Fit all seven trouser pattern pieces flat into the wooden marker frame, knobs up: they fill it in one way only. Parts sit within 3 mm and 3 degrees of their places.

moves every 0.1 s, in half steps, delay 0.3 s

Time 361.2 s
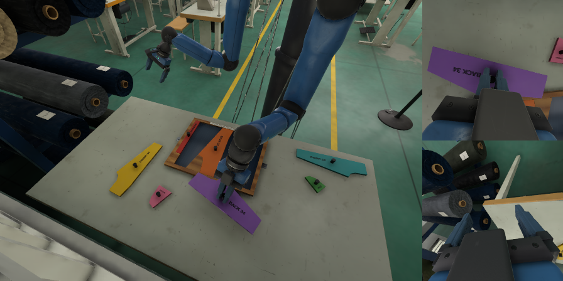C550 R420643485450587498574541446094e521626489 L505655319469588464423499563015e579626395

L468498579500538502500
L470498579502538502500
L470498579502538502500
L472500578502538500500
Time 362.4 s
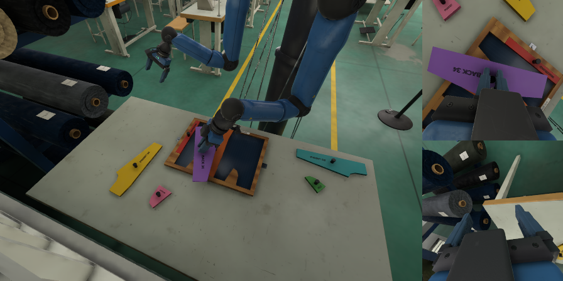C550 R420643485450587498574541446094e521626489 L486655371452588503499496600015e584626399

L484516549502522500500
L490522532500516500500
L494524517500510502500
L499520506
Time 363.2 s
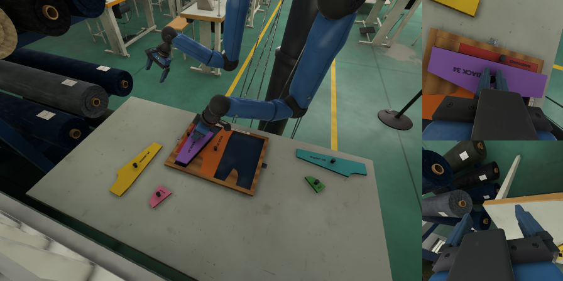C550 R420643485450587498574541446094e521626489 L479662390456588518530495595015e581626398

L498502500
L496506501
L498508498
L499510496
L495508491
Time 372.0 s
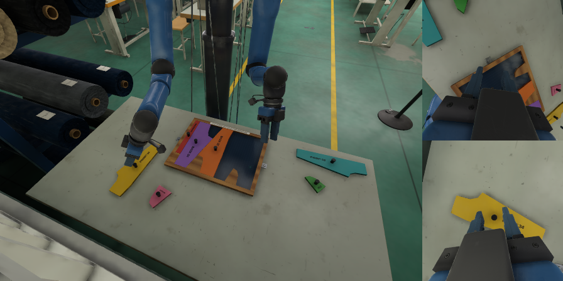C550 R417658356450586498497500600042e446609437 L553644368500587450417472452042e553626470

R500536498
R500532500
R500526500
R500516502
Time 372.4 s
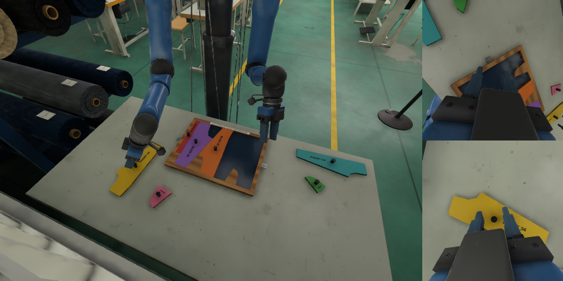C550 R416663356450586498497500600042e446609437 L553644368500587450417472452042e552626470

hold
hold
hold
hold
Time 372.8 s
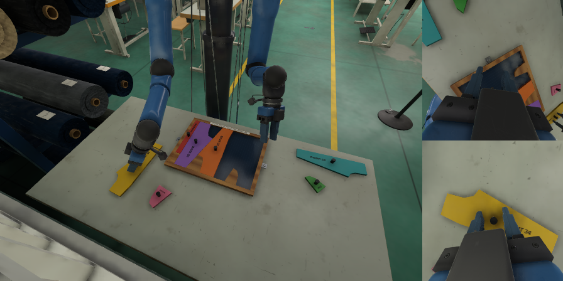C550 R416668356450586498497500600042e446609437 L553644368500587450417472452042e553626470

R500500500500500500460
R500500500500500500460
R500498500500500500460
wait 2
R500500500500500500469
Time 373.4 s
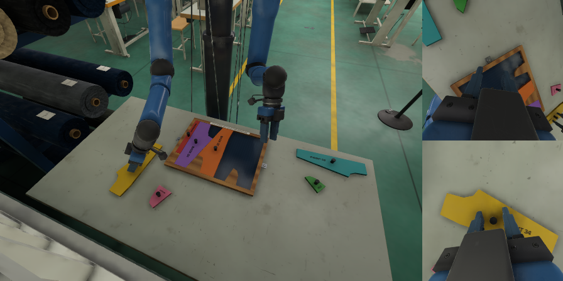C550 R416668356450586498497500600042e446609437 L553644368500587450417472452042e553626470

hold
hold
R500498500
R498486500
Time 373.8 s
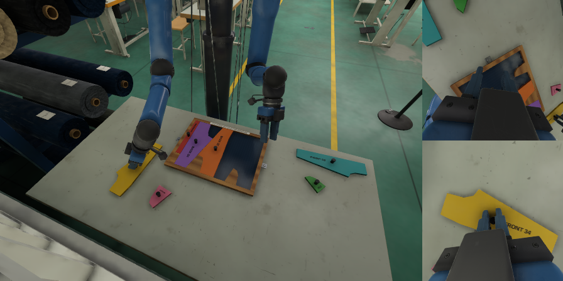C550 R416668356450586498497500600015e446609437 L553644368500587450417472452042e553626470

R500472500
R504458501500496500500
R510450501500492500500
R518454502500484500500
R525464503500476500500
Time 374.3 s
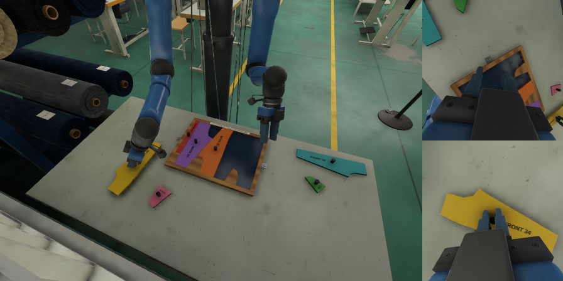C550 R416663356450587497495500600015e446609438 L553644367500587450417472452042e553626470

R533480502500470500500
R538494501500466500500
R541500502500464502500
R541500502498464500500
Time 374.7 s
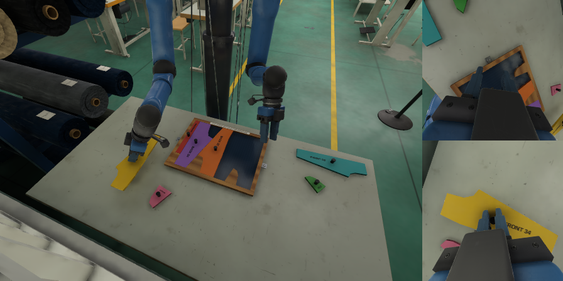C550 R422655356452587489478500598015e448613442 L553644368500587450417472452042e553626470

R541498502498464500500
R541498502500464500500
R543500502500464500500
R543500504500464500500
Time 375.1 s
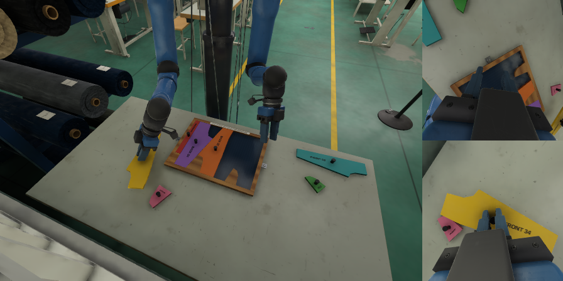C550 R431655357456586475452501588015e450617450 L553644368500587450417472452042e553626470

R543500504498464500500
R543500504498464498500
R543498504500464498500
R543498502500464500500
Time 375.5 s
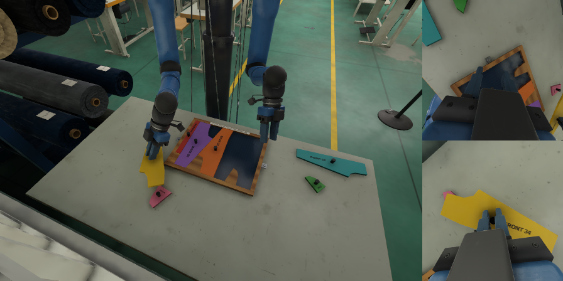C550 R440655357464586464430501571015e451620457 L553644368500587450417472452042e553626470

R543500504500464500500
R543500504500464498500
R543498506500464498500
R543498506498462500500
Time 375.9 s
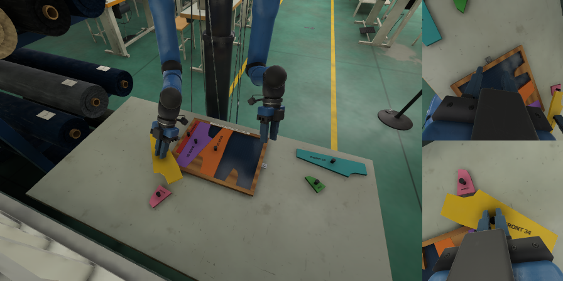C550 R451655358478586454411502546015e451621462 L553644368500587450417472452042e553626470

R543498506498462500500
R543500506500464500500
R543500506500464498500
R543500506500464498500
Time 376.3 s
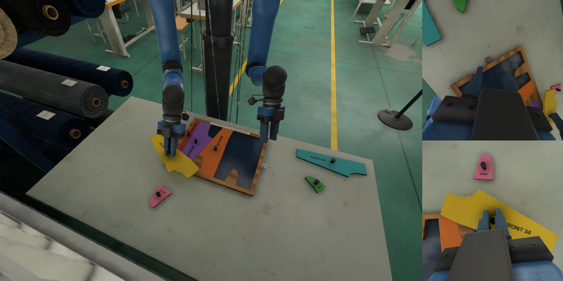C550 R460655360490586450403502522015e451623466 L553644368500587450417472452042e553626470

R543498506500464500500
R545498508500464500500
R545498508500464498500
R544498508500464498500
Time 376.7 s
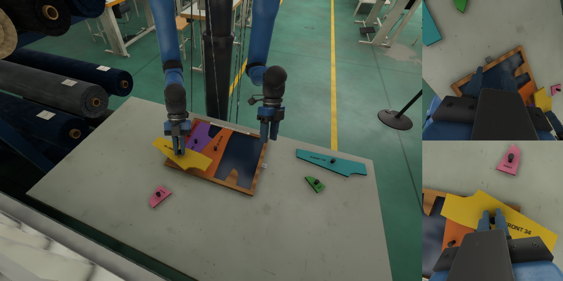C550 R469655361505586449400502495015e451623467 L553644368500587450417472452042e553626470

R544498508500464500500
R544500510500464500500
R544500510500464498500
R542498508500462498500
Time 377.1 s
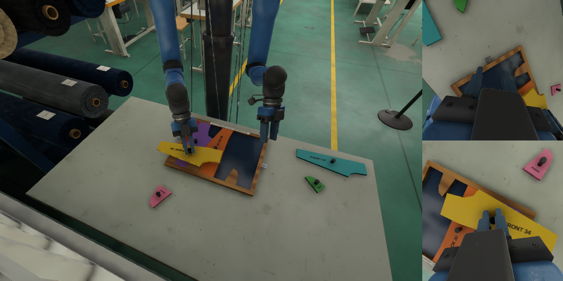C550 R479655363519586452406503467015e451623467 L553644368500587450417472452042e553626470

R542498508500462500500
R544498510500464500500
R544498512500464498500
R542498512500464498500
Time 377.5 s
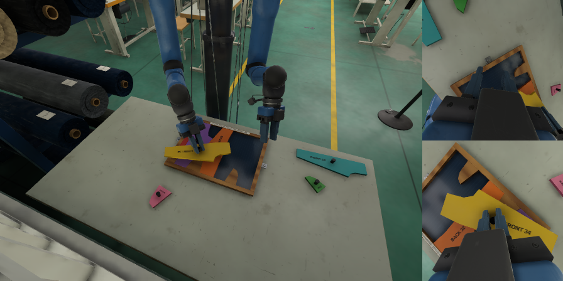C550 R489655364532586460419503442015e452622464 L553644368500587450417472452042e553626470

R542500512502464500500
R542498510502464500500
R542498510500464498500
R542498510500464498500
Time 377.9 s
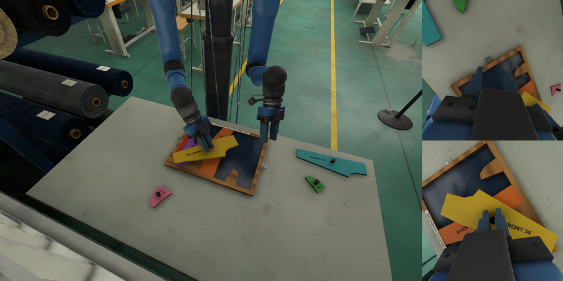C550 R498655367543585470438504422015e454621460 L553644368500587450417472452042e553626470

R540498513500464500500
R540498513500464500500
R540498513500464500500
R540498511500464500500
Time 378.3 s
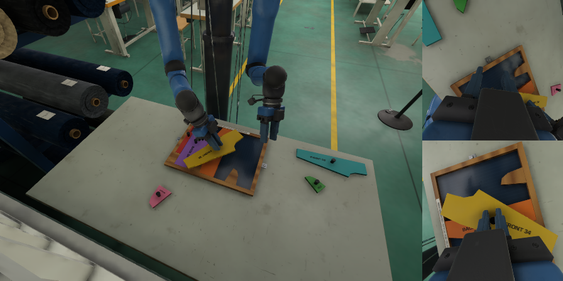C550 R508655369550585483462504408015e457618455 L553644368500587450417472452042e553626470

R538500513502464500500
R538500511502464500500
R534504510500468500500
R527510508500474498500
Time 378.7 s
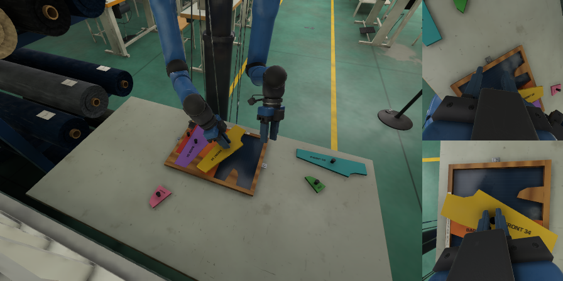C550 R517655372552585500493505400015e460615448 L553644368500587450417472452042e552626470

R519518507500482498500
R511524505500488500500
R504524501
R500516500
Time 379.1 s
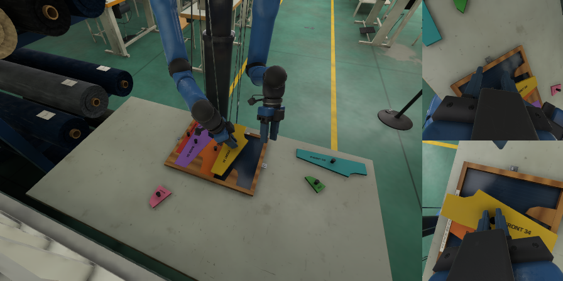C550 R523658374552585509510505401015e464611443 L553644368500587450417472452042e553626470

R500508502
hold
R500500500
hold
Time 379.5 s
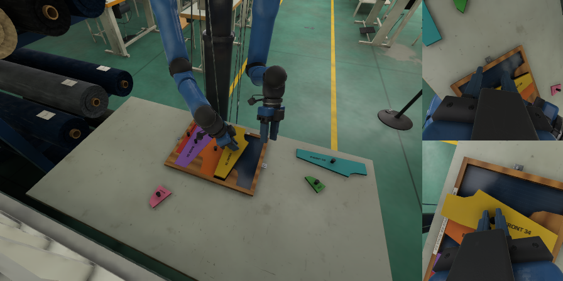C550 R523662374552585511512505401015e464611443 L553644368500587450417472452042e552626470

hold
R500502502
R503504504
R503508504
R500510498
R495508491498500500500
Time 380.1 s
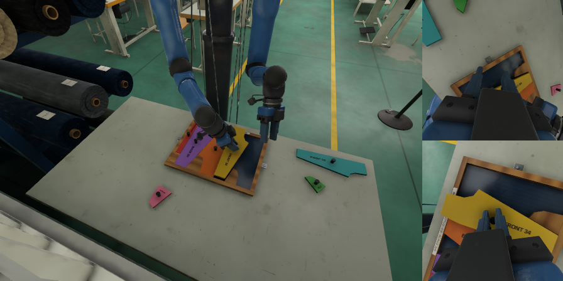C550 R524662374552585511512505401015e465611443 L553644368500587450417472452042e553626470

R492504485
R495506491496500503500
R499508496496500503500
R500508500494500503500
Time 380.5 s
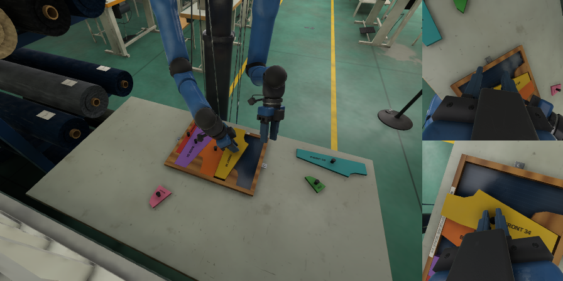C550 R523664373552585510512504401015e464610442 L553644368500587450417472452042e553626470

hold
R500504500496500501500
R500504500
hold
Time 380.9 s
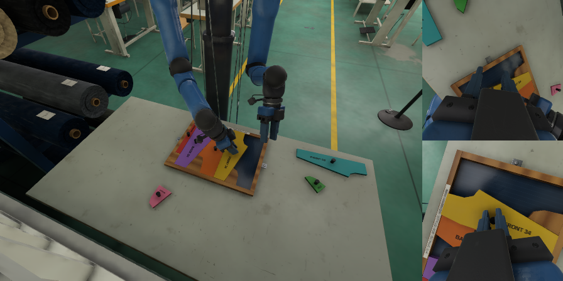C550 R523666373550586508512502401015e465611443 L553644368500587450417472452042e553626470

hold
R500500500500500500527
hold
hold
hold
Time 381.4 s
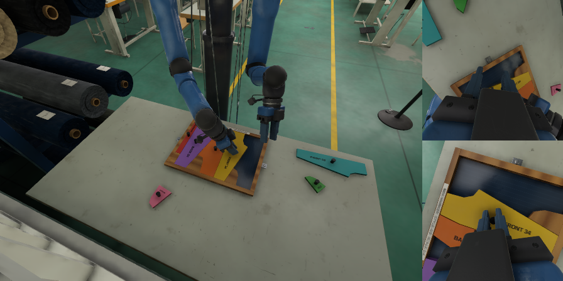C550 R523667373550586507512500401015e465611443 L553644368500587450417472452042e553626470

hold
hold
hold
hold
R500494500
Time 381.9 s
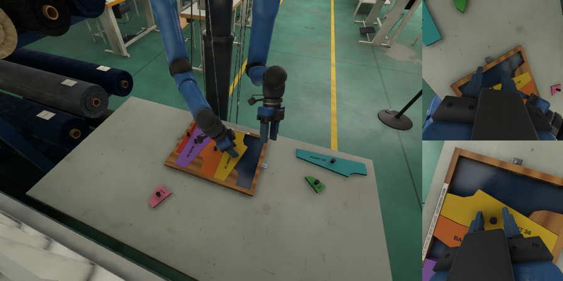C550 R523667373550586507512500401042e465611443 L553644368500587450417472452042e553626470

R500482500
R495472497500502500500
R489468493500506500500
R478470485500512500500
R466476476500518500500
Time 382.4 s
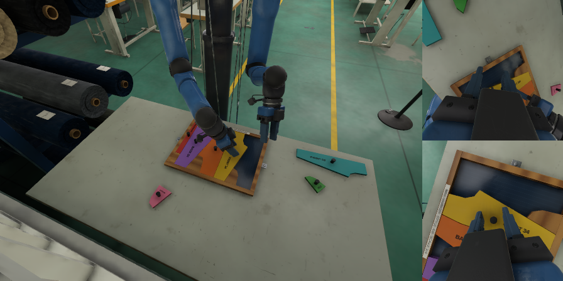C550 R522662372550586506511500401042e464611443 L553644368500587450417472452042e553626470

R453486466500526500500
R442494458500532498500
R435500456500534498500
R435500454500534498500
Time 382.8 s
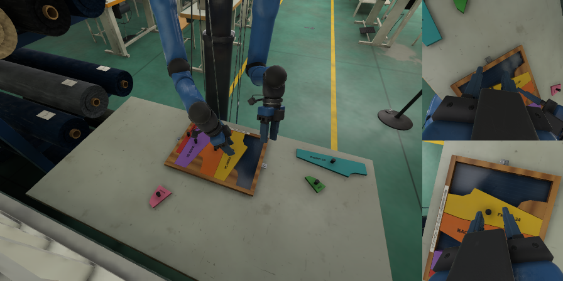C550 R515658367550586499498500400042e461612444 L553644368500587450417472452042e553626470

R435498452500536498500
R435498452500536500500
R435500454500536500500
R433500455498536500500
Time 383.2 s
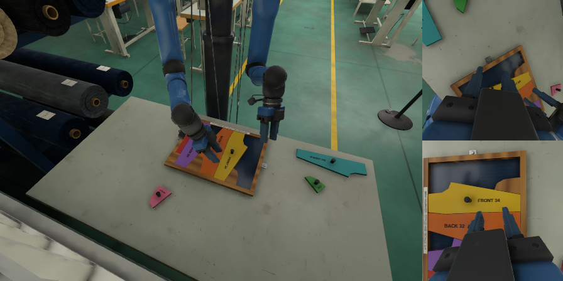C550 R499658355549585484468501405042e456613443 L553644368500587450417472452042e552626470

R433500453498534500500
R433498455498534498500
R433498455498536498500
R433500455500536500500
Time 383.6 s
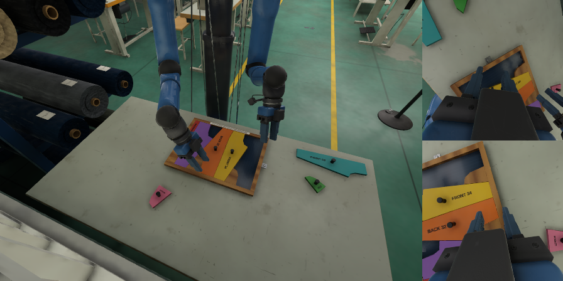C550 R486658346544585472447500415042e452612442 L553644368500587450417472452042e553626470

R433500455500536500500
R431500455498536500500
R431502455498534500500
R431506457498534500500
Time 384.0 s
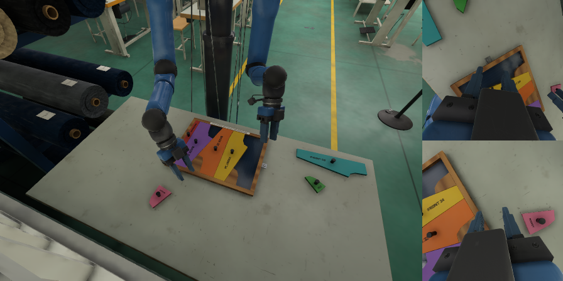C550 R471658336536585461426501433042e448610439 L553644368500587450417472452042e552626470

R436508458498534500500
R445512465498530500500
R458512473498522500500
R473512483500514500500
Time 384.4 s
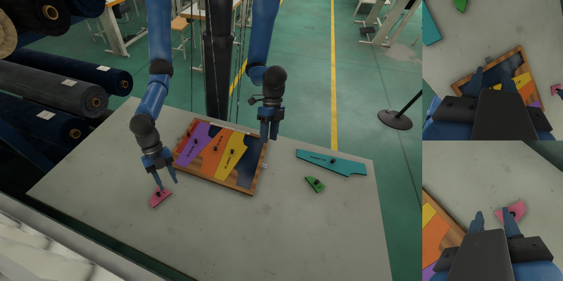C550 R457659326525584452411500455042e444607434 L553644368500587450417472452042e552626470

R484506490500508500500
hold
hold
hold
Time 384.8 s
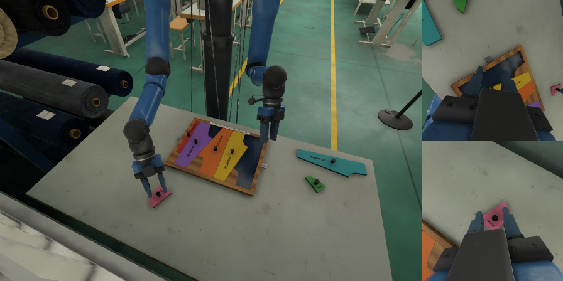C550 R450662322519584449406501466042e443605431 L553644368500587450417472452042e552626470

hold
hold
R502500500
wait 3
R500512502
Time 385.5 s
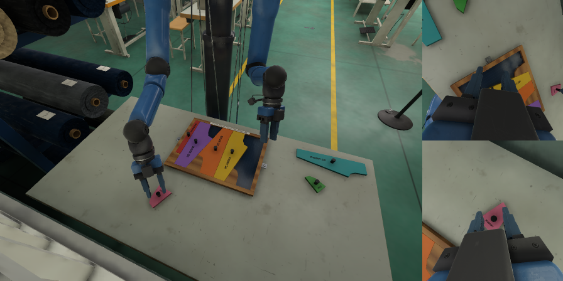C550 R450662322519584449406500466042e443605431 L553644368500587450417472452042e553626470

R500526502
R500528500
R500520500
R500510500
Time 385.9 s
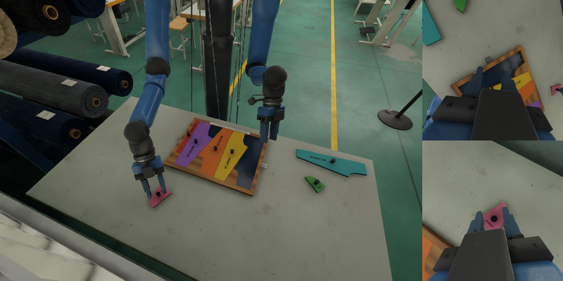C550 R450665322519584449406500466042e443604431 L553644368500587450417472452042e553626470

hold
hold
hold
hold
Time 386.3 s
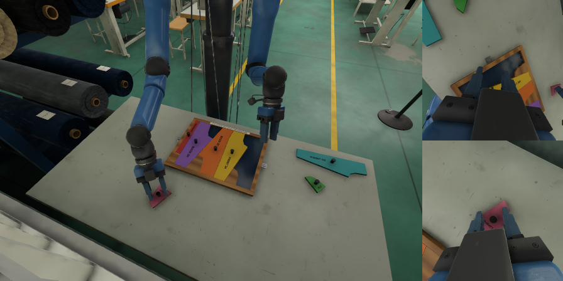C550 R450668322519584449406500466042e443604431 L553644368500587450417472452042e553626470

R500500500500500500460
R500500500500500500460
R500500500498500500460
hold
R500498502500500500460
hold
R500500500
hold
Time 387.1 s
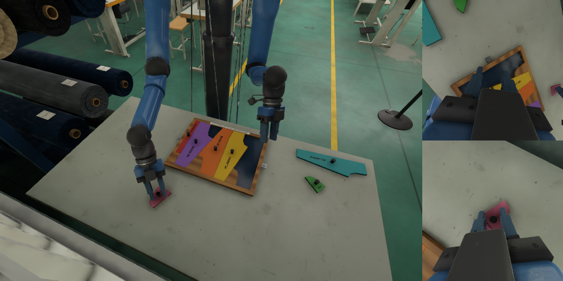C550 R450668322519583448406500466018e443604431 L553644368500587450417472452042e553626470

R500492500
R500478500
R503464506
R510454515
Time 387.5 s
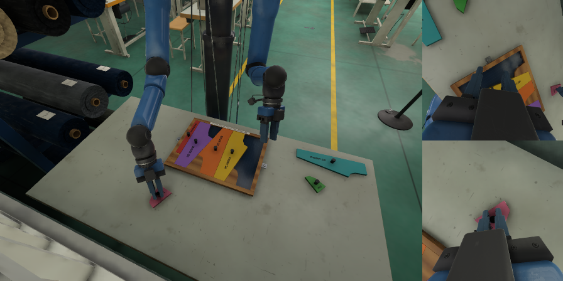C550 R450668322519584449406500466014e443604431 L553644368500587450417472452042e553626470

R520454530502498500500
R530460544502496500500
R539474561502496500500
R547488574504496497500
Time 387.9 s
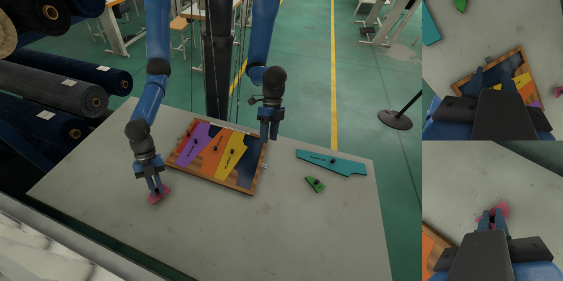C550 R451659324519584449406500466014e444608435 L553644367500587450417472452042e553626470

R554498581504494497500
R556502583504494497500
R556502585504494497500
R554502585502494498500
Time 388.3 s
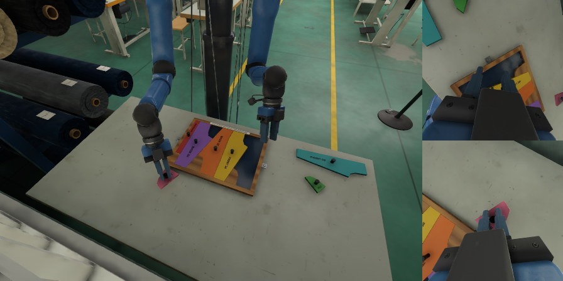C550 R460654338521584451407502463014e447616449 L553644368500587450417472452042e553626470

R554502583502494498500
R554502583504494497500
R556502583504494497500
R556502583504494499500
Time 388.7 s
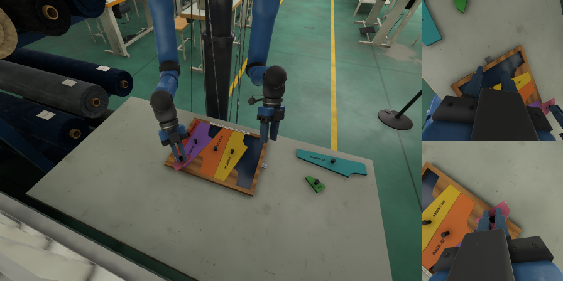C550 R472655357524585453409503459014e450622464 L553644368500587450417472452042e553626470

R554502583504494499500
R554500583504494497500
R554500583504494497500
R554502583504494497500
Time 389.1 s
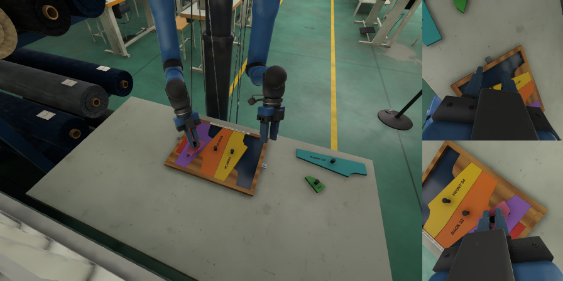C550 R484655375526586456411505456014e450625478 L553644368500587450417472452042e553626470

R551504578504494497500
R544510567
R533520550502496498500
R521528533
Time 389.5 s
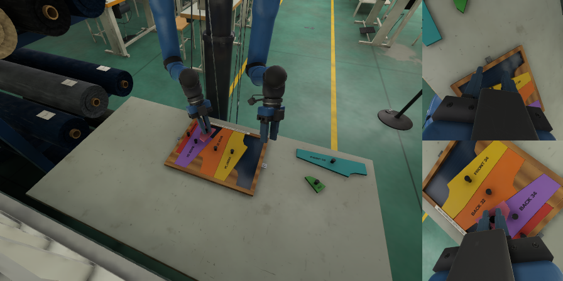C550 R496655394529587459413507452014e447626489 L553644368500587450417472452042e553626470

R513528518502498500500
R505522507
R500514502
R500506500
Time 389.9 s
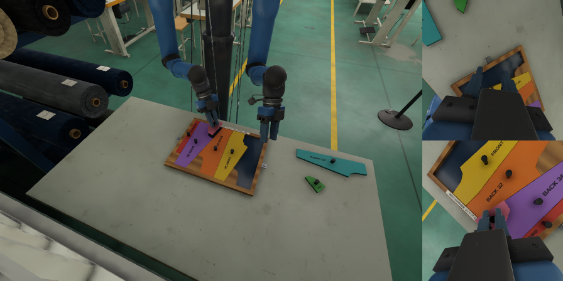C550 R502660404531587461414508450014e444626494 L553644368500587450417472452042e553626470

hold
hold
hold
R498502500
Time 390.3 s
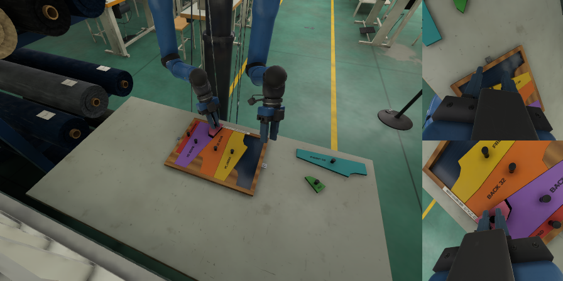C550 R503662404531587461414508450014e444626494 L553644368500587450417472452042e553626470

R498506500
R500508498
R500508498
R497508494
R495506491498500500500
